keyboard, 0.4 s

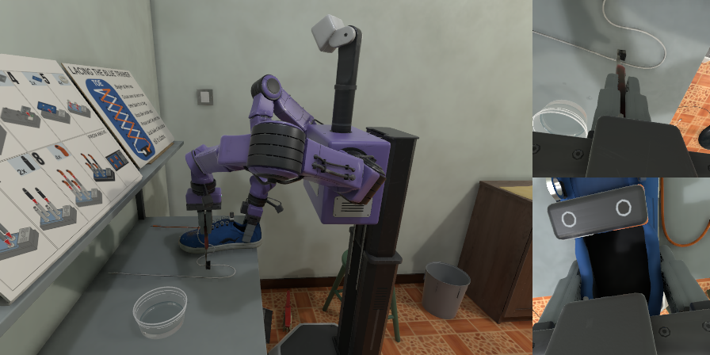R -63 524 928, -28 96 -4, -12 1 99, 73. L -170 410 750, -1 100 6, 99 0 13, 9. Base. Camera 567, 1 31 95, 100 -2 0

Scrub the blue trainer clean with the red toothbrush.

R> x10 L> f6 w1 x9
